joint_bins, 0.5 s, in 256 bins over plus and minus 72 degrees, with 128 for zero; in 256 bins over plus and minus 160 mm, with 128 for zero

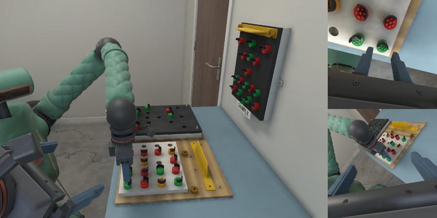R joints 64 101 -24 104 153 -77 -15, 492 -568 310, 43 81 -40, 73 -57 -37, 110. L joints 134 -3 -104 91 -46 76 -94, 558 -315 82, 0 0 -100, 5 -100 0, 37. Torso joints 270. Base. Camera 617 -886 561, 9 91 -41, 99 -10 1

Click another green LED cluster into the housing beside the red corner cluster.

128 128 128 128 128 128 128 255 125 127 125 132 125 123 125 86 128 128 128 128
